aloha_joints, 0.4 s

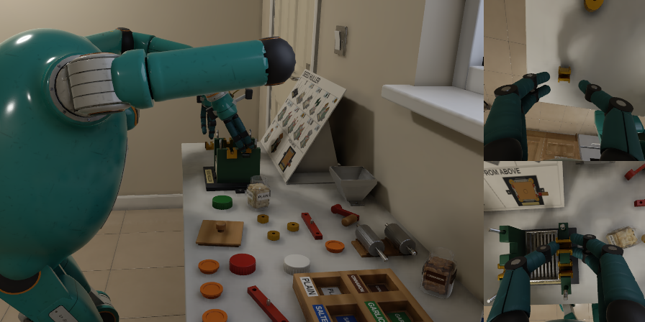R joints 110 44 -81 121 -111 96 31, 461 -61 939, 45 -17 -88, -34 -94 0, 15, tips 0 -16 144, 12 16 146, -12 16 145. L joints 95 75 -78 98 -86 80 -59, 514 294 881, 0 0 -100, -21 -98 0, 44, tips 0 31 146, 12 -30 146, -12 -30 146. Torso joints 435. Base. Camera -103 -1102 1284, 45 84 -32, 89 -46 2
[1.650, 1.306, -1.366, 1.705, -1.493, 1.389, -1.023, 0.35, 0.000, 0.031, 0.146, 0.012, -0.030, 0.146, -0.012, -0.030, 0.146, 1.926, 0.770, -1.413, 2.107, -1.936, 1.682, 0.533, 0.12, 0.000, -0.016, 0.144, 0.012, 0.016, 0.146, -0.012, 0.016, 0.145, 0.435, 0.000, 0.000, 0.000]

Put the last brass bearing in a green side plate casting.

[1.650, 1.306, -1.366, 1.705, -1.493, 1.389, -1.023, 0.35, 0.000, 0.030, 0.146, 0.012, -0.030, 0.146, -0.012, -0.029, 0.146, 1.909, 0.763, -1.426, 2.106, -1.960, 1.673, 0.541, 0.01, 0.000, 0.009, 0.130, 0.012, -0.005, 0.136, -0.012, -0.004, 0.136, 0.435, 0.000, 0.000, 0.000]
